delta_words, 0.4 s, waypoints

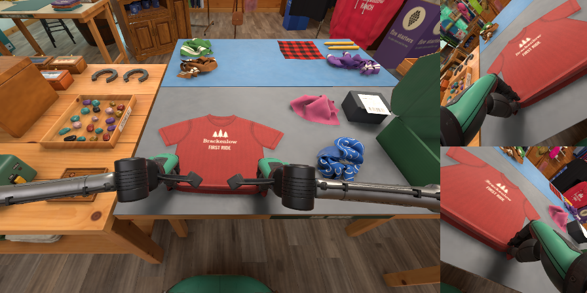R 117 470 251, 0 100 0, 4 0 100, 0, tips 15 40 125, 22 52 126, 4 50 126, -12 47 122, -27 49 109. L -130 469 265, 0 100 1, -5 1 -100, 0, tips 15 -37 125, 21 -50 126, 4 -48 126, -12 -47 122, -27 -49 109. Base. Head 0 43. Camera 497, 0 76 65, 100 0 0

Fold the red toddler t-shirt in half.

R up 41 away 13 open 1t506543475i496472486m502488494r500500500l500501500 L up 42 away 12 tipaway 0t506456475i497526487m502511493r500499500l500499500 B500500500
